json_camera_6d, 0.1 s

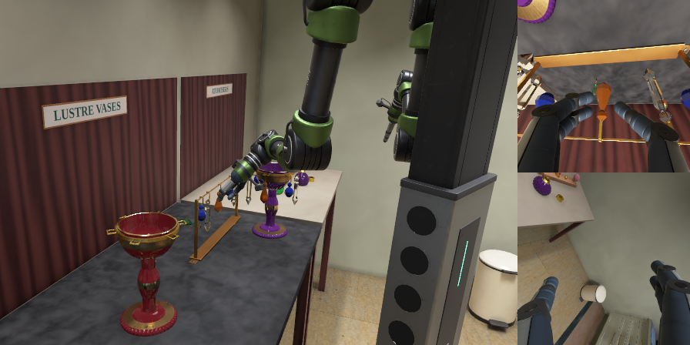R 540 -198 1637, 18 26 95, 45 -88 15, 126, tips 0 -75 146, 12 74 147, -12 74 147. L -113 78 1372, -55 69 47, -47 21 -86, 29, tips 0 24 145, 12 -22 146, -12 -23 146. Base. Camera 1395, 6 -96 -27
{"right": {"position": [0.540, -0.198, 1.637], "rotation": [-0.873, -0.403, 0.275, 0.454, -0.878, 0.155], "gripper": 0.126, "thumb": [0.000, -0.075, 0.146], "index": [0.012, 0.074, 0.147], "middle": [-0.012, 0.074, 0.147]}, "left": {"position": [-0.113, 0.078, 1.372], "rotation": [0.688, 0.696, -0.204, -0.469, 0.213, -0.857], "gripper": 0.029, "thumb": [0.000, 0.024, 0.145], "index": [0.012, -0.022, 0.146], "middle": [-0.012, -0.023, 0.146]}, "base": [0.000, 0.000, 0.000]}

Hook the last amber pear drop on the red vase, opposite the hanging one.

{"right": {"position": [0.539, -0.198, 1.637], "rotation": [-0.873, -0.404, 0.275, 0.454, -0.877, 0.154], "gripper": 0.126, "thumb": [0.000, -0.075, 0.146], "index": [0.012, 0.074, 0.147], "middle": [-0.012, 0.074, 0.147]}, "left": {"position": [-0.121, 0.084, 1.377], "rotation": [0.648, 0.712, -0.271, -0.552, 0.194, -0.811], "gripper": 0.030, "thumb": [0.000, 0.023, 0.145], "index": [0.012, -0.023, 0.147], "middle": [-0.012, -0.023, 0.146]}, "base": [0.000, 0.000, 0.000]}
